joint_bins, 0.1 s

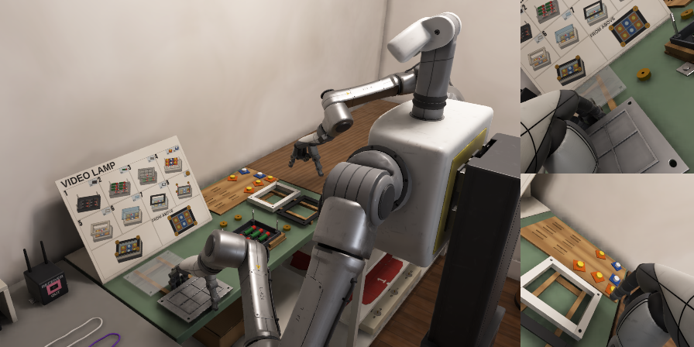R joints 55 82 -65 120 -129 57 -115, 541 -311 123, 0 0 -100, 100 0 0, 73, tips 9 -10 133, 16 110 135, 7 47 80, -11 43 71. L joints -5 38 -26 134 7 -79 42, 460 286 13, 2 0 -100, -100 0 -2, 104, tips 8 14 130, 25 -116 132, 6 -117 132, -11 -117 129. Torso joints 796. Base. Camera -246 914 830, 56 -70 -45, -78 -63 1

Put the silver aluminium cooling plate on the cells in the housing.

128 128 128 128 128 128 128 178 128 128 128 128 128 128 128 128 128 128 128 128 128 128 128 129 128 127 128 238 128 128 128 128 128 128 128 128 128 128 130 128 128 128 128 128
